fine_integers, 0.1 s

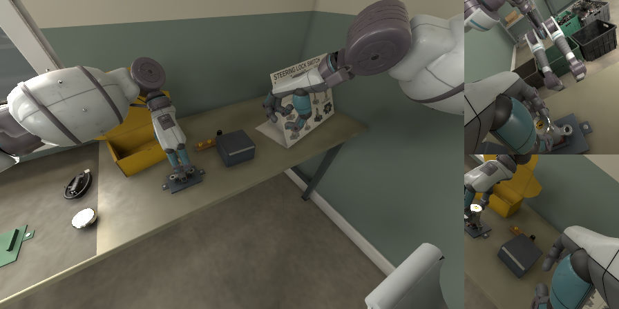R 542 -348 201, 0 0 -100, 97 25 0, 13, tips 24 35 133, 26 82 135, 9 54 92. L 643 -45 90, 0 -2 -100, 99 16 0, 29, tips 22 -33 153, 34 -83 154, 9 -82 154. Base. Camera 250 -37 484, 63 -32 -71, -46 -89 0
54176,-34795,20146,19199,24820,33,1277,2419,3485,13315,2568,8174,13544,879,5431,9235,64295,-4492,8971,20239,23817,-283,2915,2171,-3288,15293,3371,-8259,15424,904,-8228,15430,0,0,0

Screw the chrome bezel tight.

54162,-34777,20199,19196,24824,64,1278,2425,3419,13307,2549,8212,13496,880,5418,9189,64289,-4455,8871,23100,21274,-78,1465,2225,-4637,14981,3259,-7457,15227,890,-7483,15196,0,-9,2
